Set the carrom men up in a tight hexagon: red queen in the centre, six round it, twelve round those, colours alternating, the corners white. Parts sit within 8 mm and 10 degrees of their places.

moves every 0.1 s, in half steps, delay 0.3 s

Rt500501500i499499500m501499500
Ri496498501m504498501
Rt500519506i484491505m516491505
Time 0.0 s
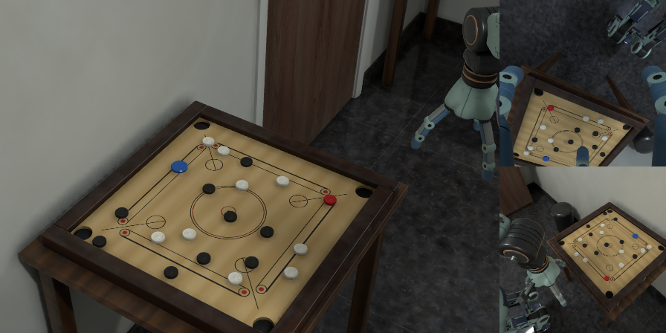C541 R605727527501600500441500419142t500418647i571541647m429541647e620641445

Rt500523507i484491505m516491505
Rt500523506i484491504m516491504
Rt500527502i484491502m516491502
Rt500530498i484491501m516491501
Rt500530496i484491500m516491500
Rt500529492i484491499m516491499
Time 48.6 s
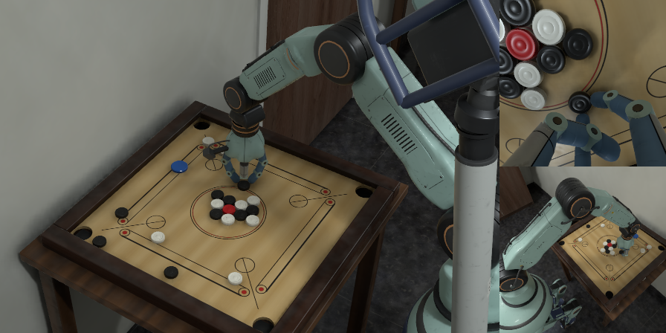C541 R505799580501600500504500600029t500528602i517510647m483510647e548678533

hold
hold
hold
R499486504500502500500
R499474508500504500500
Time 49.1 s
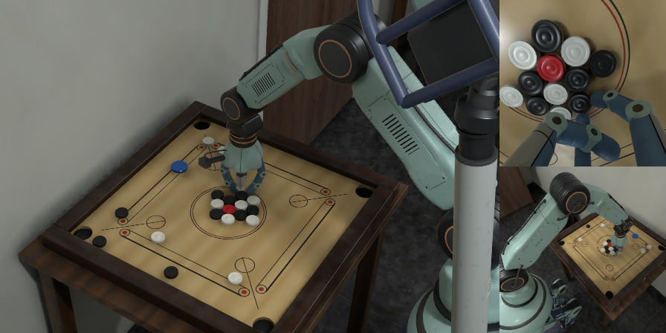C541 R504799572501600500510500600029t500528602i517510647m483510647e548675529

R494468523504504499500
R487472542506502499500
R481484564506500499500
R476496581506500499500
R475502587506498499500
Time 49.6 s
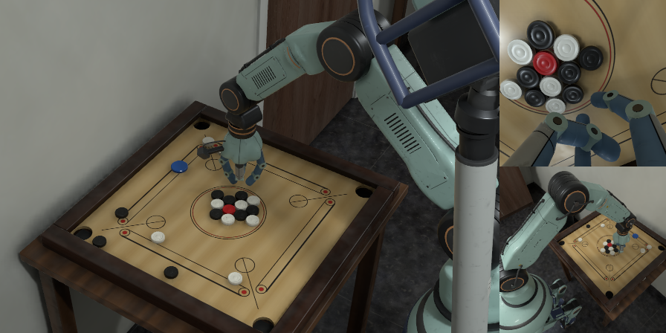C541 R503794576501600502512498599029t500528602i517510647m483510647e549674529

R474502589506500499500
R474500589508500499500
R475500585508500499500
R479502574508500501500
R483502554508500501500
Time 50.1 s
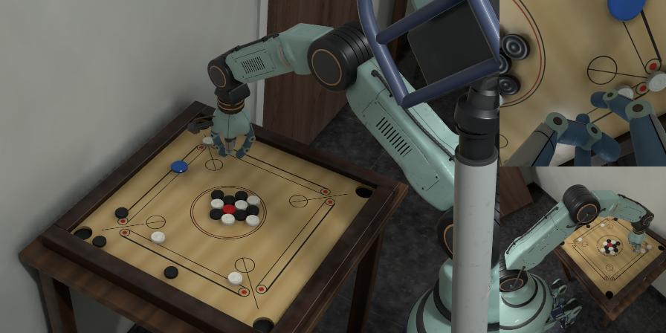C541 R497793598503600507512493599029t500528602i517510647m483510647e547685537

R491500531
hold
hold
hold
R498516500
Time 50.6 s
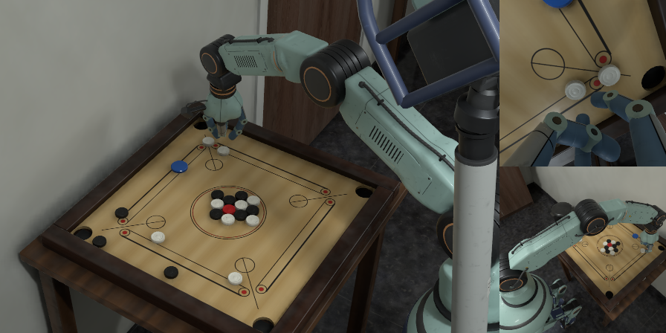C541 R493793613503599512512488599029t500528602i517510647m483510647e545699545

R498532500
R500532500
R500522500
R500512498
R499506494
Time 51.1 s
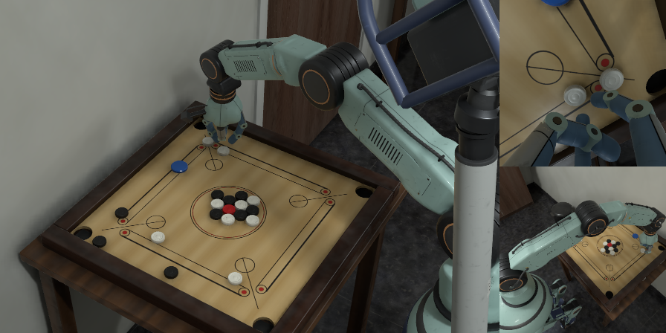C541 R493797613503599512512488599029t500528602i517510647m483510647e544701545

R499502482500496500500
R500500467500494500500
R500498453500492500500
R502500441498490500500
R508500428498486500500
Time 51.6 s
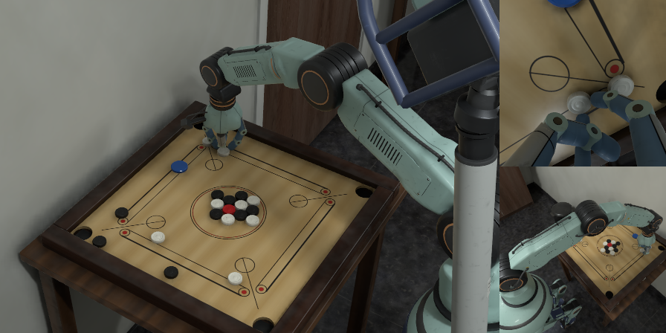C541 R493800611502599512510488599029t500528602i517510647m483510647e544701544

R514500419498484500500
R514498417498484500500
R515498425498484500500
R513500435498486500500
R511500449498490500500
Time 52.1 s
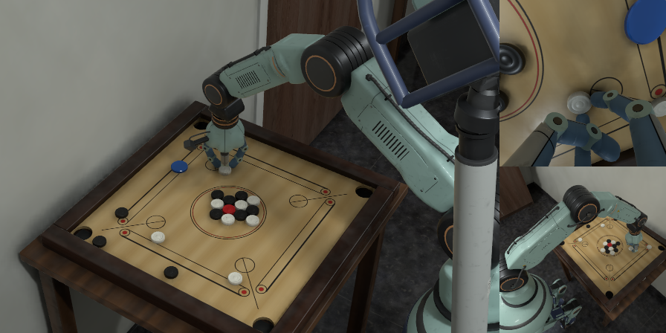C541 R495800592501599512498488599029t500528602i517510647m483510647e544687536

R506500463498494500500
R504500474498496500500
R502500486
hold
hold
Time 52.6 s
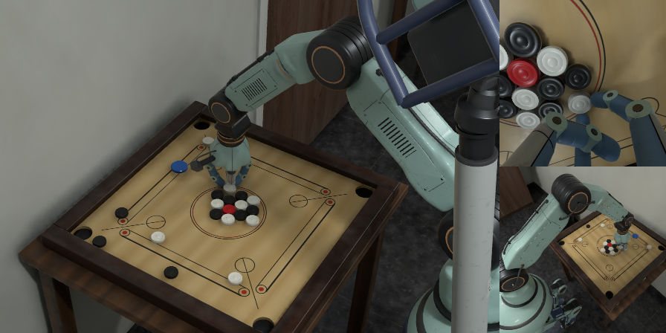C541 R497799578499599511488489599029t500528602i517510647m483510647e545678529

hold
R499488504500496500500
R499474508502492500500
R492468525506494501500
R484472546510494502500
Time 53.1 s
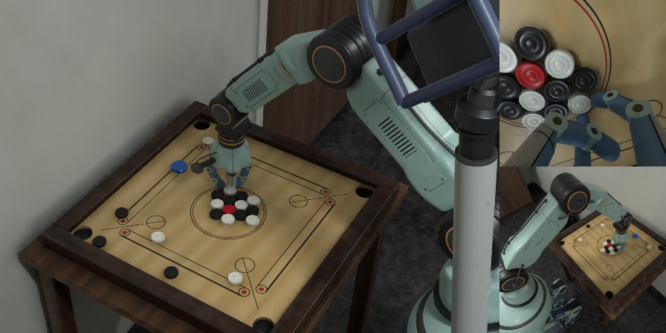C541 R497799576499599510487490599029t500528602i517510647m483510647e545677528

R478486571512494502500
R470498590512496502500
R467502598514496502500
R467502596514496502500
R467502598514494502500
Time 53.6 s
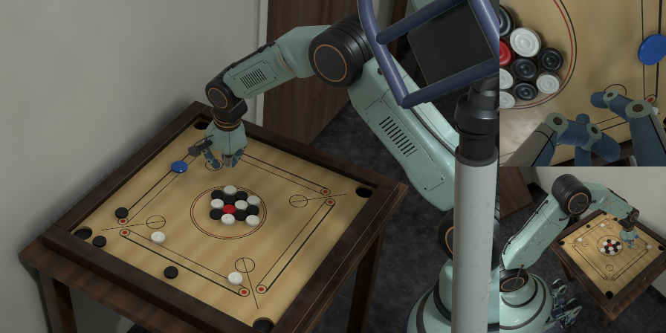C541 R494793589497598517481482597029t500528602i517510647m483510647e546678530

R468502594513494504500
R474502581513496504500
R479502563513496504500
R488502534
R496500511
